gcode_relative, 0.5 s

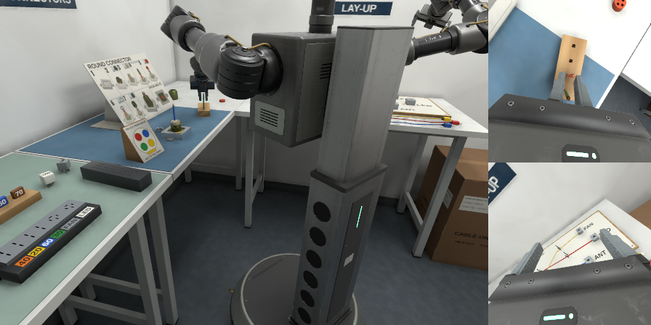R 106 -814 1259, 45 -75 -47, -89 -35 -29, 110. L 716 -12 934, 42 -26 -87, -52 -85 0, 19. Base. Camera -505 700 1292, 70 -56 -45, -62 -79 1

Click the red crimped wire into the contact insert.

T2 G91 G1 X0.0 Y-0.1 Z13.8 A0.0 B0.0 C0.0 S0.0
